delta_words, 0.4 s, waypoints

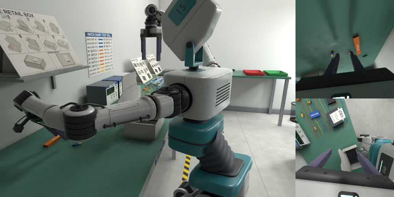R 18 98 1247, 0 100 0, 70 0 -71, 108. L -394 403 868, 14 78 60, -90 -15 41, 44. Base. Camera 461, 0 26 96, 100 1 0

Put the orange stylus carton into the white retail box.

R left 1 away 1 tipaway 0 L left 68 up 6 near 2 tipaway 2 ccw 11 tipright 10 B500500500
